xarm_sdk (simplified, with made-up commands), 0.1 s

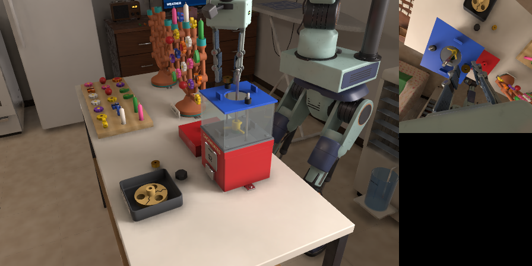R 535 128 275, 1 0 -100, 59 -81 0, 35. Base. Camera 1033 771 578, -46 -73 -51, -84 55 -3
arm.set_servo_cartesian([534.6, 128.3, 275.2, 179.8, -0.6, 36.0])
arm.set_gripper_position(214)
base.move(0.0, 0.0, 0.0)

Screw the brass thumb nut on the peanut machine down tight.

arm.set_servo_cartesian([534.0, 127.6, 276.2, 179.8, -0.6, 51.0])
base.move(-0.3, -0.1, 0.0)
